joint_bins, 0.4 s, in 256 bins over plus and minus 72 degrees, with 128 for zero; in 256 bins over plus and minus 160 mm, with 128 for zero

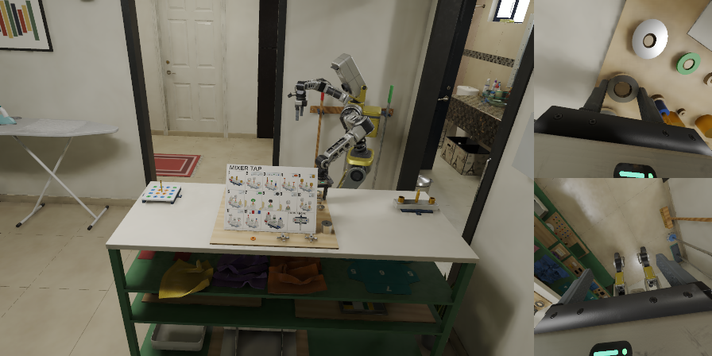R joints 108 13 -88 90 108 -96 79, 403 9 263, 0 0 -100, 0 -100 0, 110. L joints 59 117 -100 82 112 -55 77, 113 676 31, 0 0 -100, 86 50 0, 52. Torso joints 446. Base. Camera -119 2285 927, 28 -85 -44, -95 -32 3

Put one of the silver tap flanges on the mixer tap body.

128 128 128 128 128 128 128 255 128 128 129 128 128 127 128 107 128 128 128 128
